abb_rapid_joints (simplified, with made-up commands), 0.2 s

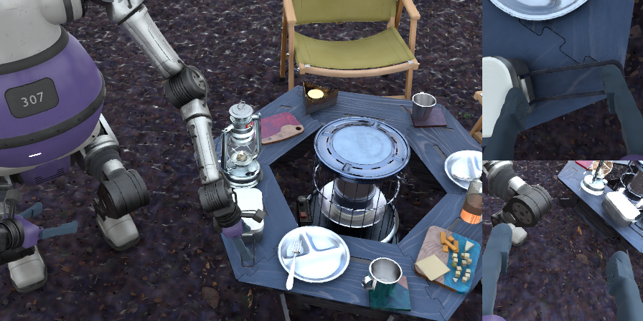R joints 20 23 -36 88 93 -88 94, 362 -57 279, -42 78 -46, 88 47 -2, 100. L joints 29 24 -42 55 17 -70 88, 519 377 77, 11 34 -93, 89 -44 -5, 79. Torso joints 12. Camera 1378 -132 1280, -64 37 -67, 51 86 -1
T_ROB_R: MoveAbsJ [20.4,23.3,-36.0,88.0,92.7,-88.1,94.3], v10, fine, tool0;
T_ROB_R: g_MoveTo 100.0;
T_ROB_L: MoveAbsJ [28.9,23.8,-42.3,55.0,16.7,-69.8,88.1], v10, fine, tool0;
T_ROB_L: g_MoveTo 79.4;
Set_torso [12.4];

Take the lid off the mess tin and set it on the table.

T_ROB_L: MoveAbsJ [29.7,22.0,-42.5,50.8,16.1,-67.2,87.8], v100, fine, tool0;
